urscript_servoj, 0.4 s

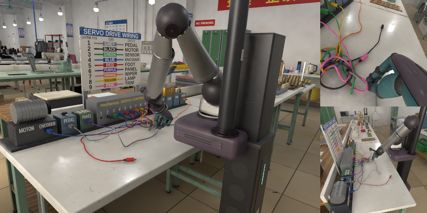R joints -83 49 -56 136 -3 26 144, 349 9 32, 37 -7 -93, -17 -98 0, 0, tips 15 39 125, 23 50 126, 6 53 125, -10 43 59, -22 41 53. Torso joints 640. Base. Camera -340 811 403, 63 -74 -25, -75 -66 4
servoj([-1.4500, 0.8506, -0.9823, 2.3822, -0.0547, 0.4487, 2.5106])
rq_move(255)
set_thumb([0.015, 0.039, 0.125])
set_index([0.023, 0.050, 0.126])
set_middle([0.006, 0.053, 0.125])
set_ring([-0.010, 0.043, 0.059])
set_little([-0.022, 0.041, 0.053])
set_torso([0.640])
set_base([0.000, 0.000, 0.0000])

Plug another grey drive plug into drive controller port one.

rq_move(206)
set_thumb([0.015, 0.030, 0.124])
set_index([0.024, 0.064, 0.126])
set_middle([0.006, 0.063, 0.125])
set_ring([-0.010, 0.041, 0.065])
set_little([-0.021, 0.039, 0.059])
